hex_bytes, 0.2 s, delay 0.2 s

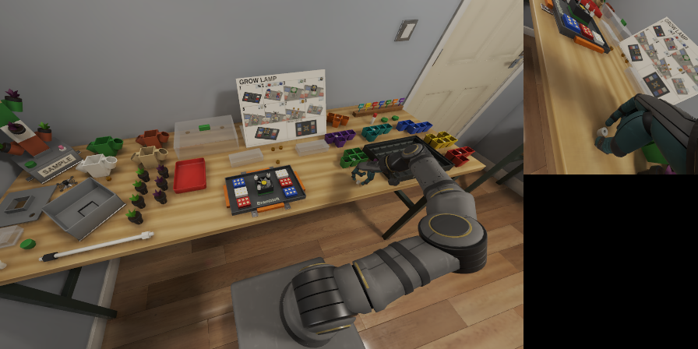R 388 589 502, 0 100 0, -72 0 70, 12, tips 13 22 104, 13 57 105, 5 37 62. Base. Camera 604, 0 74 67, 100 0 0

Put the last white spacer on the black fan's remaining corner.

8017F880680980A800EF98018148008007F4800800800800800800800
